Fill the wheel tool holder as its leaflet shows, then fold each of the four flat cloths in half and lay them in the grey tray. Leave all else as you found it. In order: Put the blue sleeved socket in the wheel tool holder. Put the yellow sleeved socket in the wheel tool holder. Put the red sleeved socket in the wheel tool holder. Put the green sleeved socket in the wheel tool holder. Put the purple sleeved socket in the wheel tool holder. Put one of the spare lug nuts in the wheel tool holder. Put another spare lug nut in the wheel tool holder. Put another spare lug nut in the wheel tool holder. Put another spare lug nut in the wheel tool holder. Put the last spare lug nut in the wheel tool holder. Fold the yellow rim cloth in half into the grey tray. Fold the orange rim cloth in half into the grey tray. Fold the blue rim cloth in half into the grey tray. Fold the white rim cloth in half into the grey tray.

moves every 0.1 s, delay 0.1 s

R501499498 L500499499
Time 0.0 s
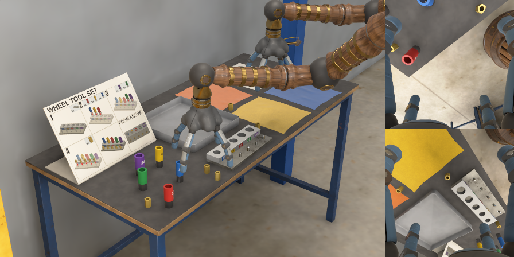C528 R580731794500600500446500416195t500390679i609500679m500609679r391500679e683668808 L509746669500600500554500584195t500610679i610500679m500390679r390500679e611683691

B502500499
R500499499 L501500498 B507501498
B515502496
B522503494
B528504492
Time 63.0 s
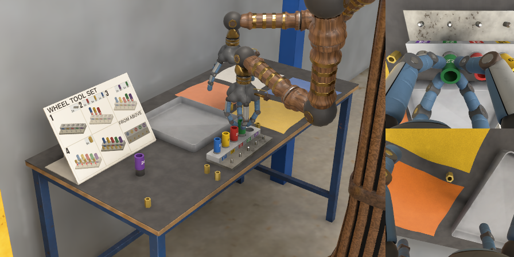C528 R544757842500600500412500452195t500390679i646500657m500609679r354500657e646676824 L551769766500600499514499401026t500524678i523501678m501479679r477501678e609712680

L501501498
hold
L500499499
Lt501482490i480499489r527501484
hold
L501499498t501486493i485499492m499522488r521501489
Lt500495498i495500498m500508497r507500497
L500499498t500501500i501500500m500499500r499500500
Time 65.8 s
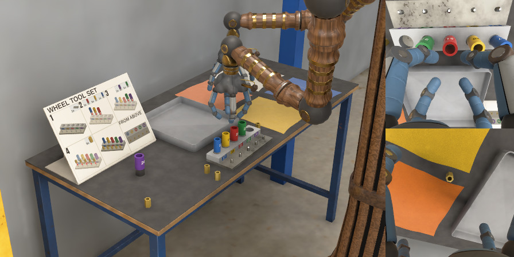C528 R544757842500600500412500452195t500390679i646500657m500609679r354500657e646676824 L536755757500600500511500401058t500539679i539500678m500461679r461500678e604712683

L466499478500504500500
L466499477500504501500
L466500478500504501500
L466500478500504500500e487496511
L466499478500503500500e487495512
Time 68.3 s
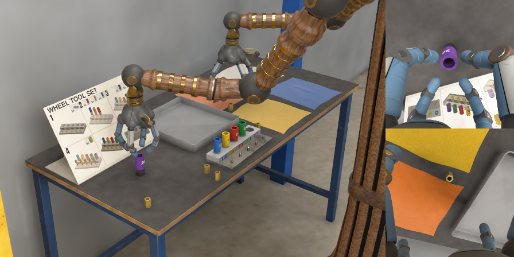C528 R544757842500600500412500452195t500390679i646500657m500609679r354500657e646676824 L452763706501600500476500403058t500539679i539500678m500461679r461500678e555698695

hold
hold
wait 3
L501499500
hold
hold
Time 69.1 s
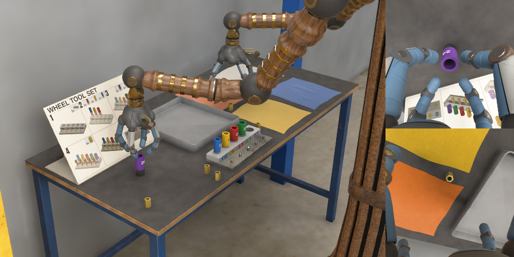C528 R544757842500600500412500452195t500390679i646500657m500609679r354500657e646676824 L452764707501600500476500403058t500539679i539500678m500461679r461500678e556698694

hold
L501503499
L501506499
L500510498
L500512498
L501514499
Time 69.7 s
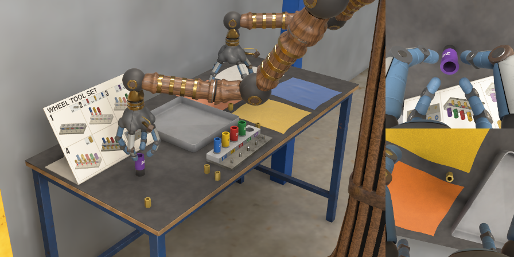C528 R544757842500600500412500452195t500390679i646500657m500609679r354500657e646676824 L452767706501600500476500403058t500539679i539500678m500461679r461500678e556699694

L501513499501500501500
L501511499
L501507499
L501503499
hold
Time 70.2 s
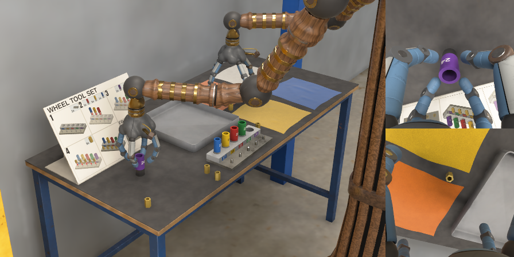C528 R544757842500600500412500452195t500390679i646500657m500609679r354500657e646676824 L452773706500600500476500403058t500539679i539500678m500461679r461500678e556700692

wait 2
Lt500496500i497500500m500504500r504500500
hold
Lt500496500i497500500m500504500r504500500
Lt500496500i497500500m500504500r504500500
Lt500496500i497500500m500504500r504500500
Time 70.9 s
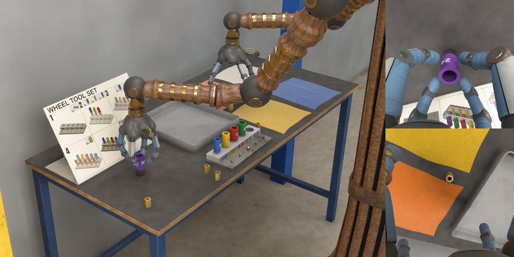C528 R544757842500600500412500452195t500390679i646500657m500609679r354500657e646676824 L452774706500600500476500403050t500535679i536500678m500465679r464500679e556700692

Lt500496500i497500500m500504500r504500500
Lt500496500i496500500m500505500r504500500
Lt500496500m500505500r504500500
Lt500496500i496500500m500505500r504500500
Lt500496500i496500500m500505500r504500500
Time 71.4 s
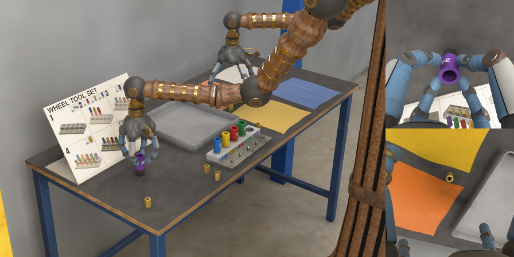C528 R544757842500600500412500452195t500390679i646500657m500609679r354500657e646676824 L452773706500600500476500403038t500528679i532500678m500471679r470500679e556700692

Lt500496500m500505500r505500500
Lt500501500i496500501m500501500r505500500
Li496500500m500500499r505500500
Li495500500m500500499r501500500
Lt500492496i492500495m500511495r509500495
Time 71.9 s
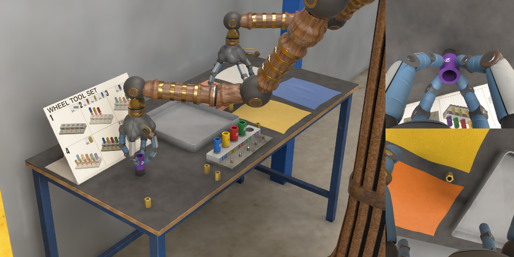C528 R544757842500600500412500452195t500390679i646500657m500609679r354500657e646676824 L452773706500600500476500403034t500528679i527500679m500474679r475500680e556700692

Lt500485493i482500490m500521490r519500489
Li482500490m500521490
Lm500519490
Lm500519491
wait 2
L500493499
L501486499
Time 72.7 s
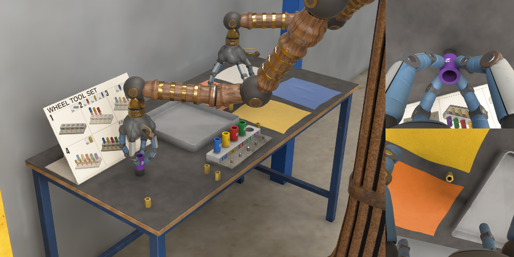C528 R544757842500600500412500452195t500390679i646500657m500609679r354500657e646676824 L452774706500600500476500403029t500525678i526500678m500476679r476500678e556700692

L501479499t500486494i482500491m500520489r519500490e498495508
L502473500
L505465502500499500500t500485493i481500490m500522488r520499489
L510464505499498500500t500484491i478500488m500524486r522499487
L520474511499497500500t500482490i476500486m500526484r525500485
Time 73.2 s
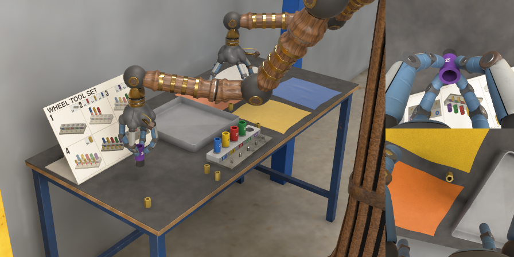C528 R544757842500600500412500452195t500390679i646500657m500609679r354500657e646676824 L453761707499600501476500403029t500525679i526500678m500476679r476500678e557699694

L530486516500496499500
L535494519500496499500r524500486e524507503
L536498520500496499500e525507503
L536500520500496499500e524507500
L535499520500496499500e522506497
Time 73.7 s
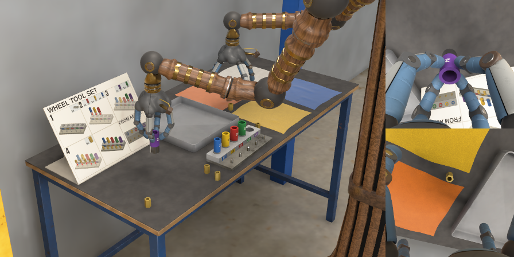C528 R544757842500600500412500452195t500390679i646500657m500609679r354500657e646676824 L468754716499600500483500401029t500525678i526500678m500476678r477500678e570703695

L535499520500496499500e521505497
L536500520500496499500e521505497
L536499520500496499500e520505496
L535499519500496499500e518504496
L535499519501496499500e518503496
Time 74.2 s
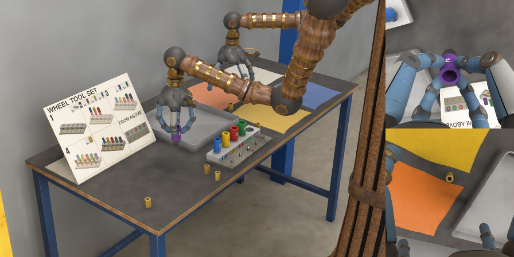C528 R544757842500600500412500452195t500390679i646500657m500609679r354500657e646676824 L488754728499600499491499400029t500525678i526500678m500476678r477500678e583708691

L536499519500496499500e517503496
L536499520500496499500t500482490i477500487m501527484r524499486e515503497
L535499520500496499500e515502498
L534499520500496499500e514500499
L533499521500496499500e513499502
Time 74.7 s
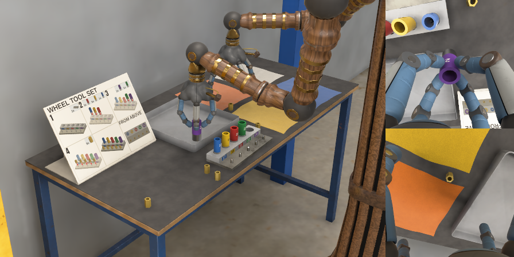C528 R544757842500600500412500452195t500390679i646500657m500609679r354500657e646676824 L507754740499600499499499400029t500525678i526500678m500476678r477500678e593711686

L532499524500496499500e513498506
L530499526501496499500e512496511
L528498528501496499500e512493515
L526498530500496500500e511492518
L526498531500496500500e511491519
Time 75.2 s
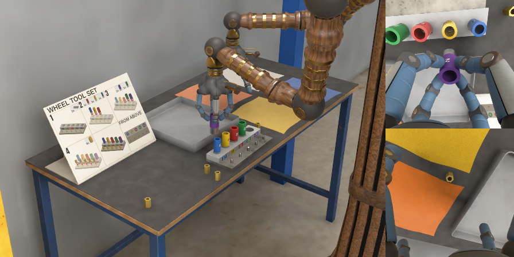C528 R544757842500600500412500452195t500390679i646500657m500609679r354500657e646676824 L522754753500600500506500400029t500525678i526500678m500476678r477500678e601710688

L526499530500496499500e511490519
L526499529e511489518
L526498529501498500500e511490518
L527498529e511490517
L529498526e511491514
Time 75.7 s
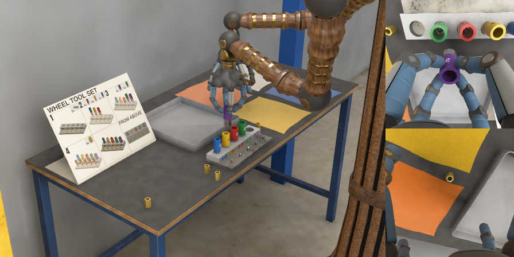C528 R544757842500600500412500452195t500390679i646500657m500609679r354500657e646676824 L538754772500600499513499401029t500525678i526500678m500476678r477500678e607705697

L533499515
L536501504t500481490i478500488r524499487
L532503495
L525505491
L515508492
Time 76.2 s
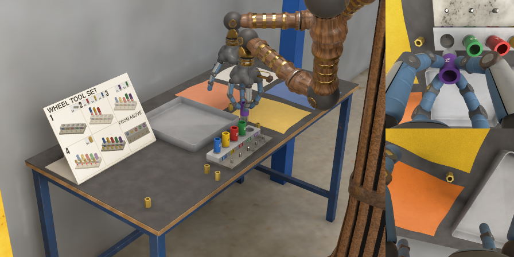C528 R544757842500600500412500452195t500390679i646500657m500609679r354500657e646676824 L555755780500600500514500401029t500525678i526500678m500476678r477500678e614705695

L507509496
L502506498
hold
hold
hold
